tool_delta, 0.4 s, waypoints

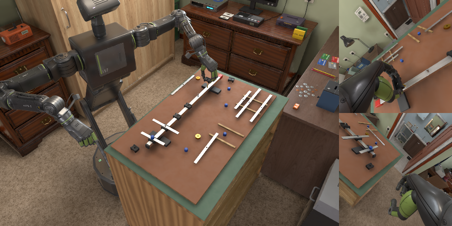R -382 914 758, 0 100 1, 89 0 -46, 15, tips 18 26 107, 17 68 107, 6 43 74, -10 40 66, -21 39 60. L 198 945 1244, 0 100 0, -79 0 61, 31, tips 15 -22 124, 24 -68 126, 7 -68 126, -10 -42 56, -22 -42 51. Base. Camera 1926, -2 70 72, 100 3 0

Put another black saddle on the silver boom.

R500500500500500500501t500500501i500500500m500500500r500500499l501500500 L500498521500500500485t501479495i499511497m499511497r500500500l500500500 B500500500
